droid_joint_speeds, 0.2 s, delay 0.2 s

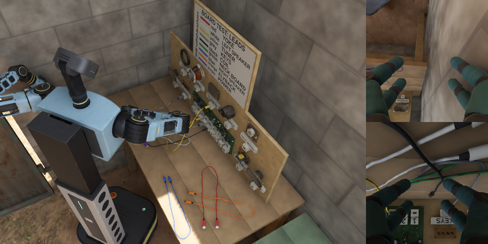R joints 58 25 -101 116 17 -110 34, 411 -108 42, 59 -38 -71, 53 85 0, 44, tips 19 -30 131, 19 30 131, -19 29 131, -19 -30 131. L joints 83 147 -89 138 111 -62 -135, 243 435 197, 42 -23 -88, 50 87 1, 65, tips 19 40 131, 19 -41 131, -19 -41 131, -19 41 131. Torso joints 709. Base. Camera -553 -729 1318, 60 28 -75, 42 -91 0

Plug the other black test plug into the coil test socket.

[0.12, 0.24, 0.34, 0.14, 0.40, 0.15, -0.26, 0.60, 0.000, 0.000, 0.000, 0.000, 0.000, 0.000, 0.000, 0.000, 0.000, 0.000, 0.000, 0.000, 0.00, 0.00, 0.00, 0.00, 0.00, 0.00, 0.00, 0.41, 0.000, 0.000, 0.000, 0.000, 0.000, 0.000, 0.000, 0.000, 0.000, 0.000, 0.000, 0.000, 0.000, 0.000, 0.000, 0.00]
